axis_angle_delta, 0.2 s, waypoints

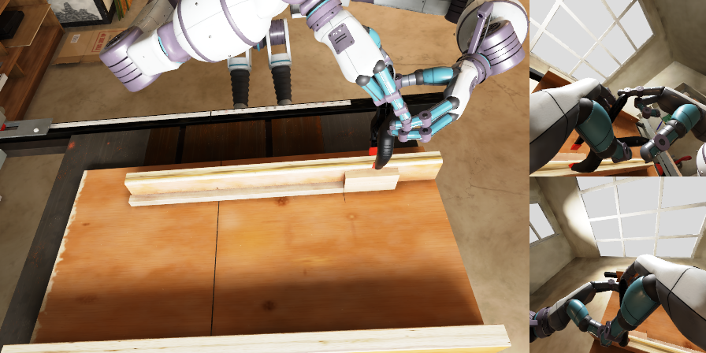R 775 295 331, 0 64 -77, 100 0 0, 84, tips 21 -12 152, 22 129 153, 9 56 89. L 778 302 288, -1 -98 -18, -100 1 1, 88, tips 20 -1 153, 30 -113 154, 6 -106 155. Camera 1292 92 814, -57 -6 -82, 2 100 -9

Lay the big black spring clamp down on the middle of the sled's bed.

right position: 0.0 0.0 -0.1; rotation: -0.96 0.26 -0.08 0.7; gripper: 8.6; thumb: 0.0 -0.4 -0.1; index: 0.0 0.2 0.0; middle: 0.0 -0.1 0.3
left position: -0.1 0.0 0.1; rotation: 0.79 -0.02 0.61 0.7; gripper: 7.5; thumb: 0.2 -4.2 -0.4; index: 0.0 2.6 -0.1; middle: 0.1 1.6 -0.2
